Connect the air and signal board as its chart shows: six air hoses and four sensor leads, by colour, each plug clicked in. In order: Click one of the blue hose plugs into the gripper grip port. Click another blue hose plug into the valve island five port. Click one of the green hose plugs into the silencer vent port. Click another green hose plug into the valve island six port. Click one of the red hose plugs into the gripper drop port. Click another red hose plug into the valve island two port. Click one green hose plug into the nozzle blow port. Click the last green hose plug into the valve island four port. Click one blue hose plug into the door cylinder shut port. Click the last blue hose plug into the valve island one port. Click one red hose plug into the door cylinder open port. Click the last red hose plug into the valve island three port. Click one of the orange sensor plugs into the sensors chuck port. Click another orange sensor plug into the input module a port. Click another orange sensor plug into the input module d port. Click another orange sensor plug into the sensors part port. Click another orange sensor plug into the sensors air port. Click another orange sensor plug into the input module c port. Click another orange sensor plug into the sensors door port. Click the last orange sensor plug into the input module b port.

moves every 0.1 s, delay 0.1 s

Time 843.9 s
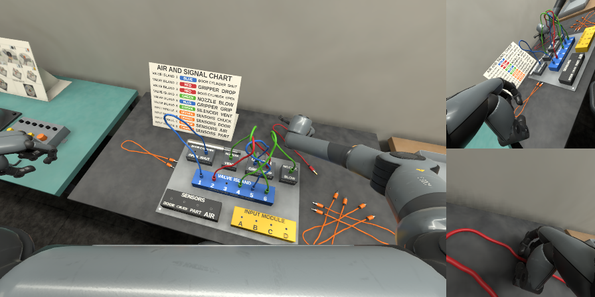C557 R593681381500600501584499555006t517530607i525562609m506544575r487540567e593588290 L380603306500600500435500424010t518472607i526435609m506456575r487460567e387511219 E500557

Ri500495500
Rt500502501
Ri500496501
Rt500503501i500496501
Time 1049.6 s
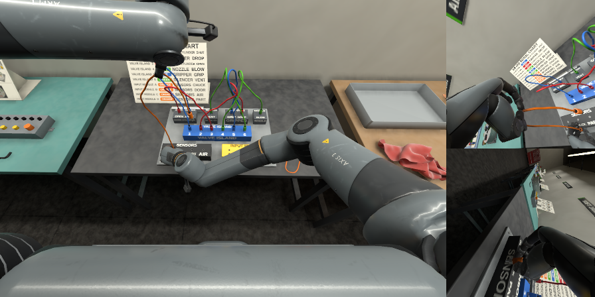C557 R450662347509578562402494521005t515537623i525559625m506558625r487553621e548581309 L456569354468594489533500406000t518462608i524448609m506455563r486457556e397522296 E500557

Ri498475489m500488494r500499500
Rt508533483i498474488m500487494
hold
hold
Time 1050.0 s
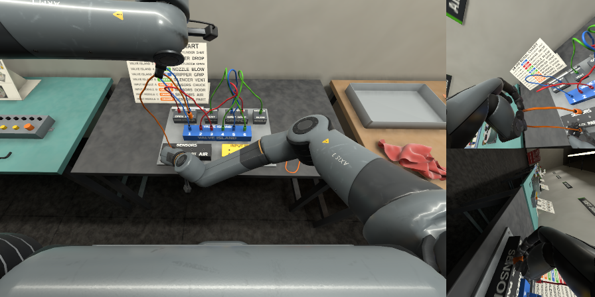C557 R450662347509578562402494521004t514539622i525560625m506558625r487552621e548581309 L456569354468594489533501406000t518462608i524448609m506455563r486457556e397522297 E500557

hold
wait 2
Rt509533483
hold
hold
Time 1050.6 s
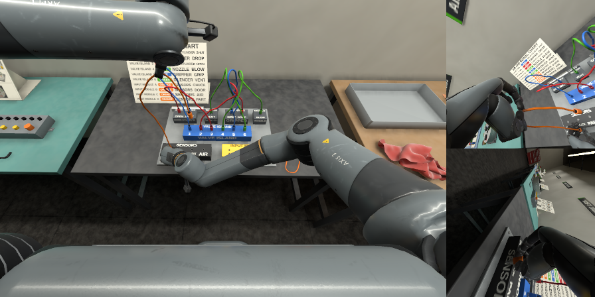C557 R450662347509578562402494521004t514539623i525560625m506558625r487552621e548581309 L456569354468594489533501406000t518462608i524448609m506455563r486457556e397522296 E500557

Rt507524490i498481493m500491496
Rt502507498i500494498m500497499
Rt500499500i500501500m500501500r500501500
Rt499499500i500501500m500502500r500502500
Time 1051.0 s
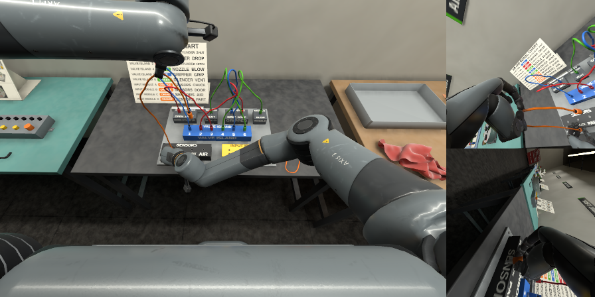C557 R450662347509578562402494521005t515538623i525561626m506558625r487552621e548581309 L456569354468594489533501406000t518462608i524448609m506455563r486457556e397522297 E500557

Rt499499500i500502500m500502500r500503500
Rt500499499i500502499m500502499r500503500
Rt500494499i500505499m500506499r499508500
Rt502491500i501506499m500506500r499508499
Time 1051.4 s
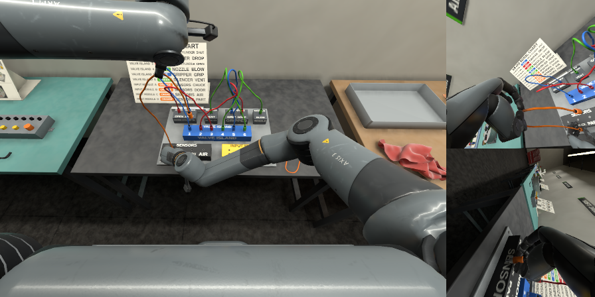C557 R451662347509578562402494521010t514536623i525563625m506561625r487555621e548581309 L456569354468594489533500406000t518462608i524448609m506455563r486457556e397522296 E500557

Rt502493501i500503500m500504500r499509500
Ri500499500r499507500
Ri500498500
Rr500502500
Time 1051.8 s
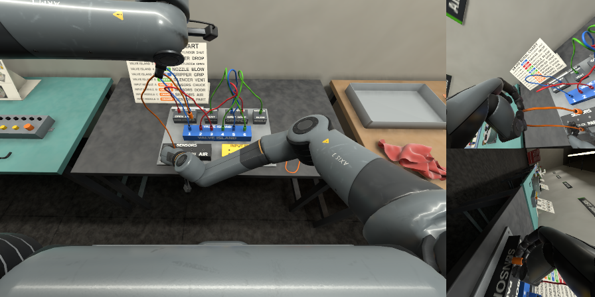C557 R450662347509578562402494521022t516528623i525567625m506566625r486565621e548581309 L456569354468594489533500406000t518462608i524448609m506455563r486457556e397522296 E500557

hold
R500499498
R499498497
hold
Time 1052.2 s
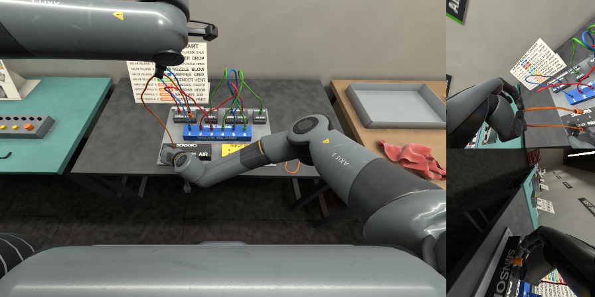C557 R450662346509578562402494521021t516528623i525566625m506566625r486566621e548581309 L456569354468594489533500406000t518462608i524448609m506455563r486457556e397522296 E500557

hold
hold
hold
hold
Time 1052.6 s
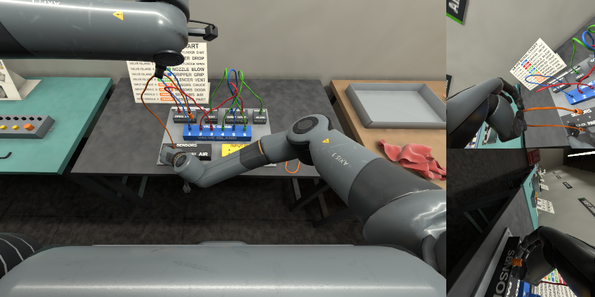C557 R450662346509578562402494521021t516528623i525566625m506566625r486566621e548581309 L456569354468594489533500406000t518462608i524448609m506455563r486457556e397522296 E500557

Ri500499500
Rt500505500i499495500m500495500r500495500
hold
Ri499494500m500495500r500495500
